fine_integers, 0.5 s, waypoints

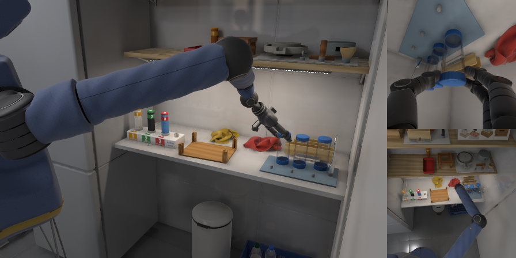R 1113 -294 147, 64 -30 -71, 42 91 -1, 48, tips 0 -34 175, 15 37 178, -15 35 178. Base. Camera -46 -1044 652, 60 72 -34, 77 -64 0
111333,-29434,14653,5007,23124,-2175,4819,0,-3446,17549,1517,3735,17761,-1517,3511,17758,0,0,0

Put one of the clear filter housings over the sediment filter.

111331,-29398,18642,5017,23098,-2201,3338,0,150,16150,1517,430,16764,-1517,327,16671,-11,12,0
